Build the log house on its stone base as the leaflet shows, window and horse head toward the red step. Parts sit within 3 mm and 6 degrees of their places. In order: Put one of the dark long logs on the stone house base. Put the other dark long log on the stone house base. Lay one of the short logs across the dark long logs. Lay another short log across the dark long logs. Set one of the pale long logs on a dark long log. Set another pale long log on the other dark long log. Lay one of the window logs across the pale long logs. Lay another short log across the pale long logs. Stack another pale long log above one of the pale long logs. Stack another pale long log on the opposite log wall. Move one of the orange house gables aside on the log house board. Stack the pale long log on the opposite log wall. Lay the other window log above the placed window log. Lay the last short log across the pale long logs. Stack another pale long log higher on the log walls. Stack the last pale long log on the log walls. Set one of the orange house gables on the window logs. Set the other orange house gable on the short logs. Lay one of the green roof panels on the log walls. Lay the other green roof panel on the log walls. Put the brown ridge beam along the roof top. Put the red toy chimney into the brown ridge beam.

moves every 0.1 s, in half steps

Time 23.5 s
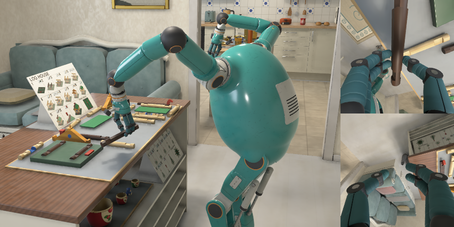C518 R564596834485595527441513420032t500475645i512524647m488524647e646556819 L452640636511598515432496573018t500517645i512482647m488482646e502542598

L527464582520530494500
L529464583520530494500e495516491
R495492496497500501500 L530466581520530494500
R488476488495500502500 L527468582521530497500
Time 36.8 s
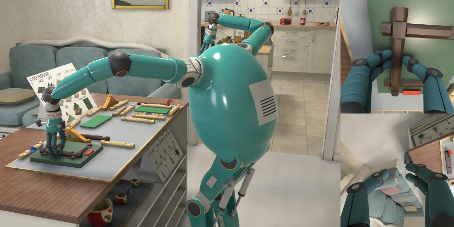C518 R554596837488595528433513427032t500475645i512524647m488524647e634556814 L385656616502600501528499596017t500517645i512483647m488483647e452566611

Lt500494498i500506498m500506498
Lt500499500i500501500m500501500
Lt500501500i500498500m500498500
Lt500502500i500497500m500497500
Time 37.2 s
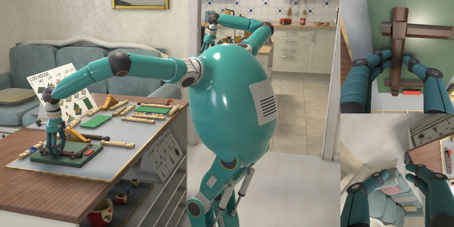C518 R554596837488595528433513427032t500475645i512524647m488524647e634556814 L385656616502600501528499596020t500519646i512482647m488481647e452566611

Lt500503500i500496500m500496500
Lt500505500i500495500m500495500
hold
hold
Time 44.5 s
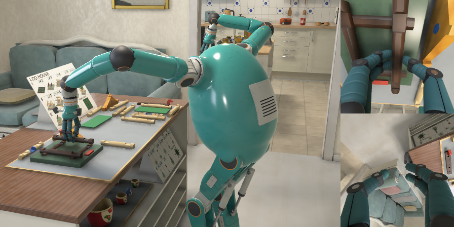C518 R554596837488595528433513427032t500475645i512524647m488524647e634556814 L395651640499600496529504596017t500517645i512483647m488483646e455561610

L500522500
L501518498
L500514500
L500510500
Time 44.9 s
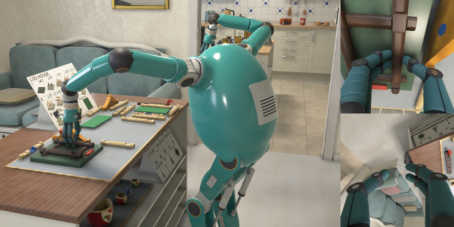C518 R554596837488595528433513427032t500475645i512524647m488524647e634556814 L395655640499600495528505596017t500517645i512483647m488483646e453562610

L500506500
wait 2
L500500500t500491497i500507498m500506498
Lt500497499i500502499m500502499
Lt500501500i500499500m500499500
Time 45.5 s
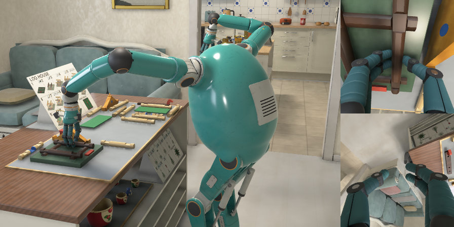C518 R554596837488595528433513427032t500475645i512524647m488524647e634556814 L395656640499600495528505596018t500518646i512483647m488483647e453562611

Lt500502500i500498500m500498500
Lt500503500i500497500m500497500
Lt500504500i500496500m500496500
Lt500505500i500495500m500496500
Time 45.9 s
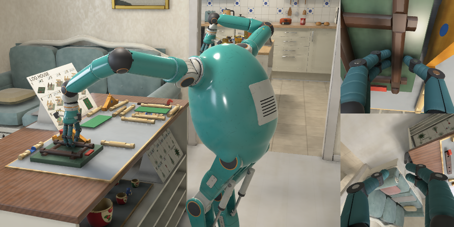C518 R554596837488595528433513427032t500475645i512524647m488524647e634556814 L395656640499600495528505596025t500522646i512479647m488479647e453562611

Li500497500
Lm500498500
hold
hold
L500492500
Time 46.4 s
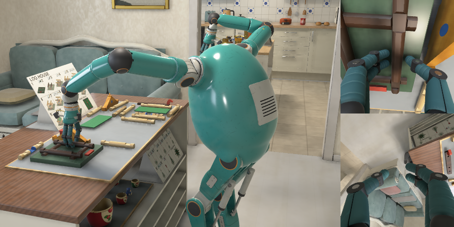C518 R554596837488595528433513427032t500475645i512524647m488524647e634556814 L395656640499600495528505596031t500525646i512477647m488477647e453562611

L500480500
L506462501
L516452503
L548460510
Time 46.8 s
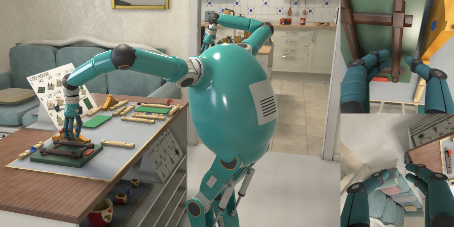C518 R554596837488595528433513427032t500475645i512524647m488524647e634556814 L397647640498600495528505596031t500525646i512477647m488477647e456559609

L581478517503502499500e545462475
L599494521
L604504524504500497500
L604514524504500497500
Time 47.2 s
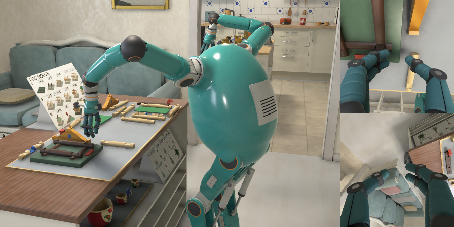C518 R554596837488595528433513427032t500475645i512524647m488524647e634556814 L418646645499600497529503596031t500525646i512477647m488477647e466550604

L602518523504500497500
L591520519504500497500
L574518516504500497500
L552518512
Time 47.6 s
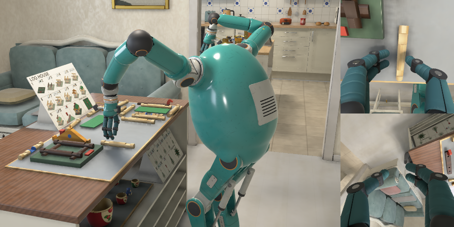C518 R554596837488595528433513427032t500475645i512524647m488524647e634556814 L437650649500600500529500596031t500525646i512477647m488477647e472545603

L534516508
L518510504
hold
hold
hold
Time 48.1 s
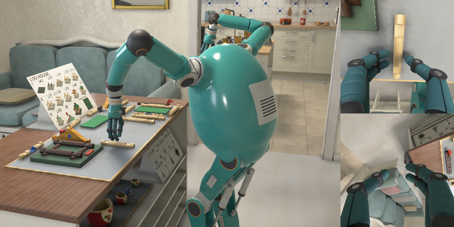C518 R554596837488595528433513427032t500475645i512524647m488524647e634556814 L440652650500600500529500596031t500525646i512477647m488477647e472545603

L499514502
L498528504
L499532502
L500530500502500501500
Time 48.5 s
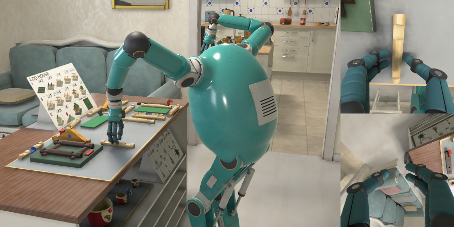C518 R554596837488595528433513427032t500475645i512524647m488524647e634556814 L440657650500600500529500596031t500525646i512477647m488477647e469547604

L500522500
L500514500
L502506501
L500502500
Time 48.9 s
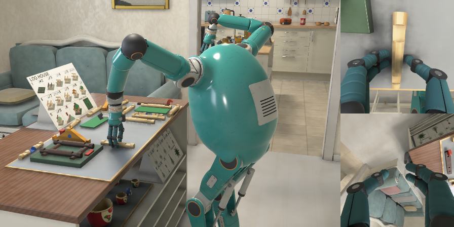C518 R554596837488595528433513427032t500475645i512524647m488524647e634556814 L440660650500600500529500596031t500525646i512477647m488477647e467549605

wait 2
Lt500495500i500505500m500504500
Li500506500m500505500
Lt500494500m500505500
Lt500494500i500506500m500505500
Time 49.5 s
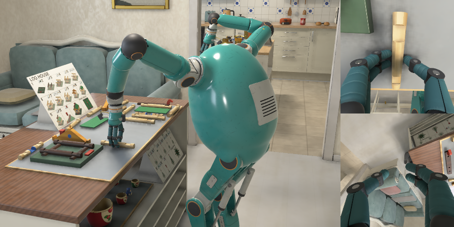C518 R554596837488595528433513427032t500475645i512524647m488524647e634556814 L440660650500600500529500596022t500520646i512482647m488480647e467549605

Lt500494500i500506500m500505500
Lt500500499i500501500m500505500
Lt500496498i500503498m500502499
Lt500492497i500506497m500504498
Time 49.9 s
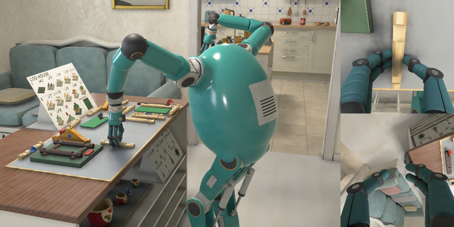C518 R554596837488595528433513427032t500475645i512524647m488524647e634556814 L440660650500600500529500596019t500520646i512483647m488483647e467549605

Lt500487496i500509497m500507497
Lt500487495i500509497m500508497
L500498500t500488496
L500490500i500510497
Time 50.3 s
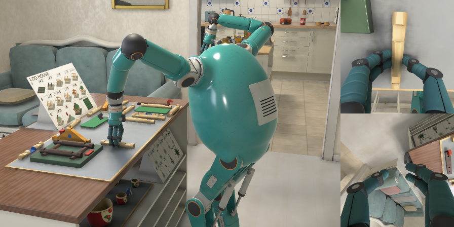C518 R554596837488595528433513427032t500475645i512524647m488524647e634556814 L440660650500600500529500596017t500517645i512483647m488483647e467549605

L500478500500498500500t500489496
L492462498501492498500e523490489
L480452495501486498500
L465454490500478500500
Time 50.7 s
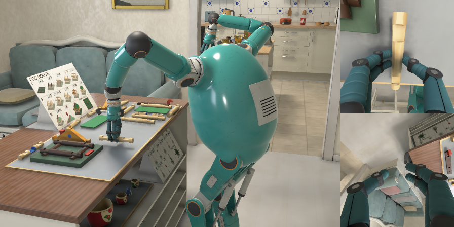C518 R554596837488595528433513427032t500475645i512524647m488524647e634556814 L438653650500600501524499597017t500517646i512483647m488483647e471546603

L453462486498468499500
L447470486498464499500
L447478486500464500500
L447482486500464500500
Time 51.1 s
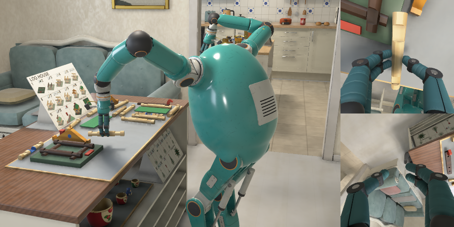C518 R554596837488595528433513427032t500475645i512524647m488524647e634556814 L427646647500600500499500600017t500517646i512483647m488483647e471546603

L449484486500464500500
L449486486500464500500
L447488486500464500500
L448490484500464500500
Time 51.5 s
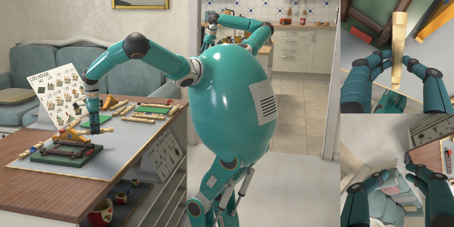C518 R554596837488595528433513427032t500475645i512524647m488524647e634556814 L416643644501600501472500596017t500517646i512483647m488483647e468548604

L447492486499462502500
L447492486499462502500
L449494486500464500500
L448496484500464500500
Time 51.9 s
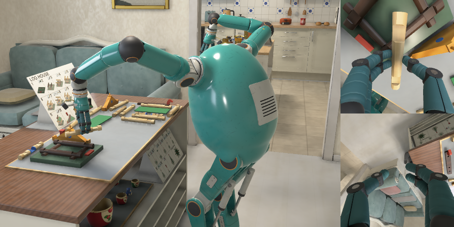C518 R554596837488595528433513427032t500475645i512524647m488524647e634556814 L405641640500600501446500584017t500517646i512483647m488483647e463552606

L447498486500464500500
L449498486500464500500
L449498486500464500500
L447500486499464502500
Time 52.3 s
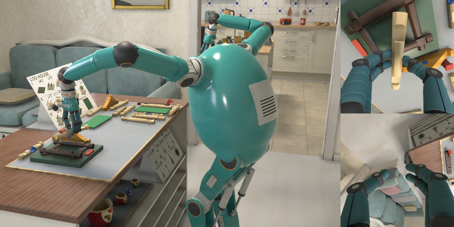C518 R554596837488595528433513427032t500475645i512524647m488524647e634556814 L393641637500600501425500566017t500517646i512483647m488483647e457557608

L449502486499464502500
L450504485500464500500
L450508485500466500500
L452510488500468500500
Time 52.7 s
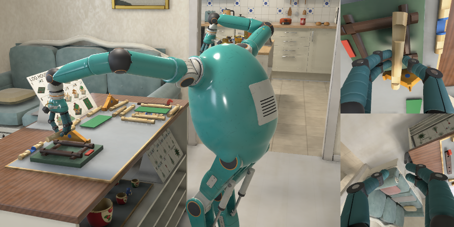C518 R554596837488595528433513427032t500475645i512524647m488524647e634556814 L382642634500600501410500544017t500517646i512483647m488483647e451564612

L460512490499474502500
L473516491499482502500
L483516494499486502500
L492510498
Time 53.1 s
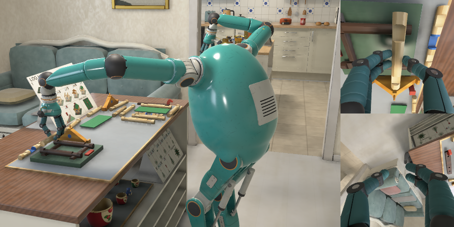C518 R554596837488595528433513427032t500475645i512524647m488524647e634556814 L376645632500600500404499530017t500517646i512483647m488483647e447569616

hold
hold
L500500500
L500502500499500497500
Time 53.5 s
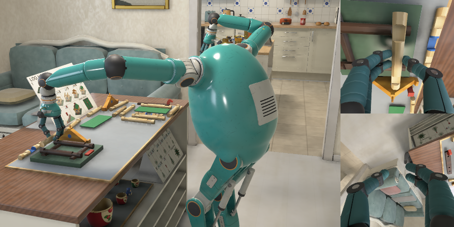C518 R554596837488595528433513427032t500475645i512524647m488524647e634556814 L375645632499600500404499529017t500517646i512483647m488483647e447570616

L500512500497500496500
L500522500495500496500
L501526498495498496500
L501524498497498496500
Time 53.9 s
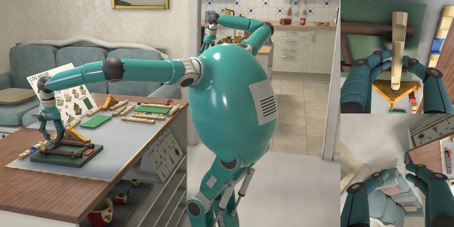C518 R554596837488595528433513427032t500475645i512524647m488524647e634556814 L376650632503600498404503528017t500517646i512483647m488483647e445573618

L501518498
L500514500
L500510500
L500506500
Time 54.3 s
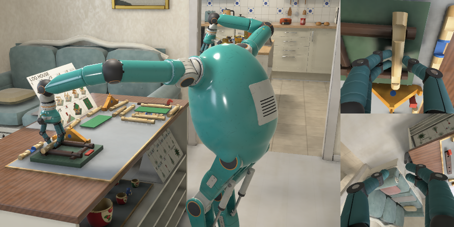C518 R554596837488595528433513427032t500475645i512524647m488524647e634556814 L376652632503600497404504528017t500517646i512483647m488483647e444574618

hold
L500502500
hold
hold
Lt500492497i500507497m500507497
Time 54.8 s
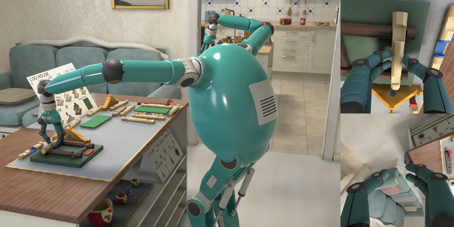C518 R554596837488595528433513427032t500475645i512524647m488524647e634556814 L376653632503600497404504528017t500517645i512483647m488483647e444574618

Lt500497499i500503499m500502499
Lt500501500i500499500m500499500
Lt500502500i500498500m500498500
Lt500503500i500497500m500497500
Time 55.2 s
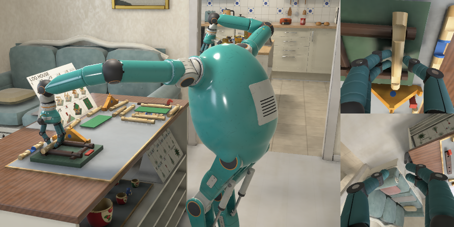C518 R554596837488595528433513427032t500475645i512524647m488524647e634556814 L376653632503600497404504528021t500519646i512481647m488481647e444574618

Lt500504500i500496500m500496500
Lt500505500i500495500m500495500
Lm500497500
hold
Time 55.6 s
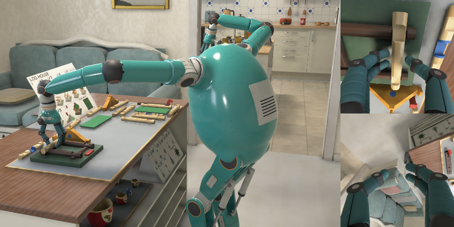C518 R554596837488595528433513427032t500475645i512524647m488524647e634556814 L376653632503600497404504528031t500524646i512477647m488477647e444574618

hold
L500498500
L500492500
L500482500
L500466500
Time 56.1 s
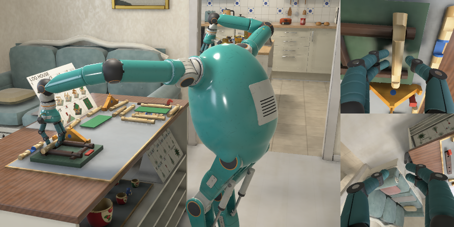C518 R554596837488595528433513427032t500475645i512524647m488524647e634556814 L376651632503600497404504528031t500525646i512476647m488477647e444574618

L500452500
L500438500
L500432500
L500442500
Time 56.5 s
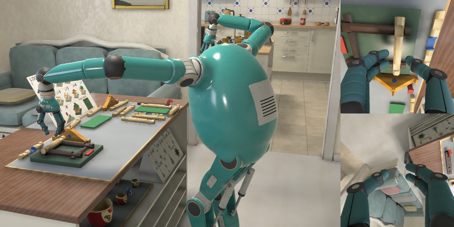C518 R554596837488595528433513427032t500475645i512524647m488524647e634556814 L376639632503600497404503528031t500525646i512476647m488477647e446569617

L500458500
L500478500
hold
L500500500
hold
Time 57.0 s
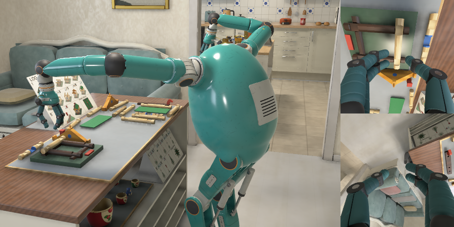C518 R554596837488595528433513427032t500475645i512524647m488524647e634556814 L376633632503600497404504528031t500525646i512476647m488477647e446568617

hold
B499501495
B498502485
B496503474
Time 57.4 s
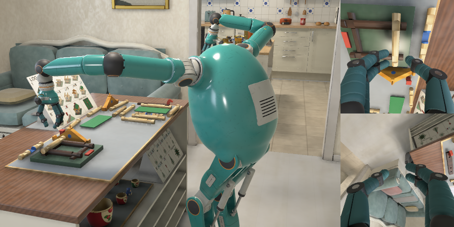C518 R558596837489595528431513429032t500475645i512524647m488524647e636556812 L374633637503600497405504531031t500525646i512476647m488477647e445568619

B495505463
B494506455
B493507446
B492508438
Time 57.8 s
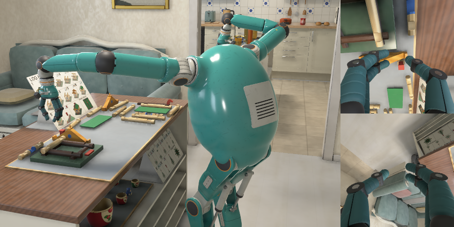C518 R579596832493595530422513439032t500475645i512524647m488524647e651556798 L367633661503600497410504544031t500525646i512476647m488477647e436568631

B491510431
B490510427
B490511424
B490511422
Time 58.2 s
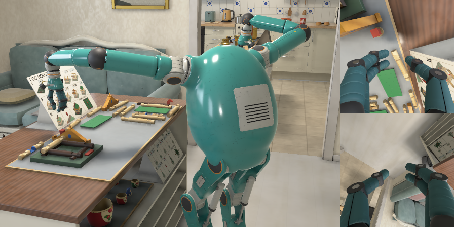C518 R609596819500595531410513458032t500475645i512524647m488524647e671556771 L364633699502600496422504563031t500525646i512476647m488477647e425568655

B490511420
B490511421
B490511423
B491510427
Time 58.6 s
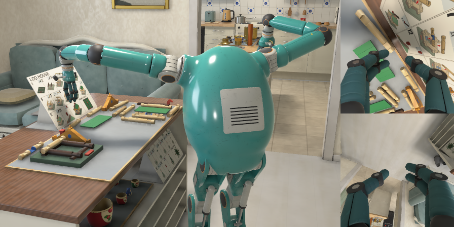C518 R637596798507595530403513481032t500475645i512524647m488524647e685556736 L371633739501600496439504579031t500525646i512476647m488477647e419568682

B491509431
B492508438
B493507447
B494506455
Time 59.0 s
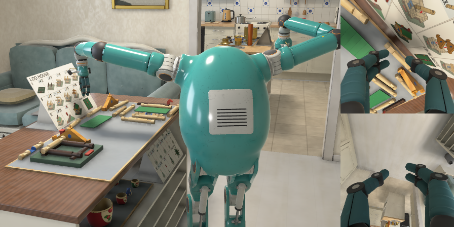C518 R652596781512595528401513497032t500475645i512524647m488524647e691556707 L380633766500600496453504588031t500525646i512476647m488477647e419568705

B495505464
B496504474
B498502484
hold
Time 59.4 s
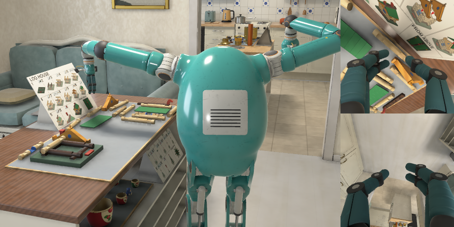C518 R659596770514595527401513505032t500475645i512524647m488524647e692556694 L387633779500600496461504592031t500525646i512476647m488477647e421568715

hold
hold
hold
L501500498500494500500
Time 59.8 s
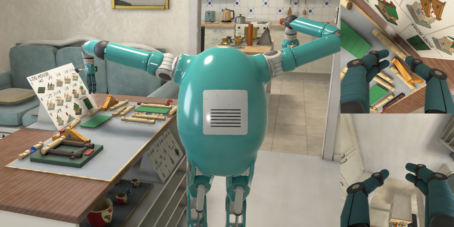C518 R659596771514595527401513505032t500475645i512524647m488524647e692556694 L387633779500600496460504592031t500525646i512476647m488477647e421568715

L502500496500486500500
L503506493502478501500
L504514491502470501500
L507520490502466501500
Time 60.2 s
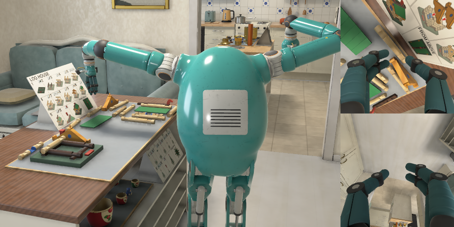C518 R659596771514595527401513505032t500475645i512524647m488524647e692556694 L388635777500600497444502583031t500525646i512476647m488477647e420567713

L507524490502464501500
L505526489502464501500
L505528489502464501500
L507530490500462500500
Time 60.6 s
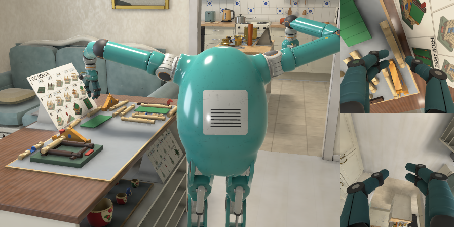C518 R659596771514595527401513505032t500475645i512524647m488524647e692556694 L389641775499600498424501565031t500525646i512476647m488477647e420566710

L507530490503462499500
L507532490503462499500
L505530489502464501500
L505530489500468500500
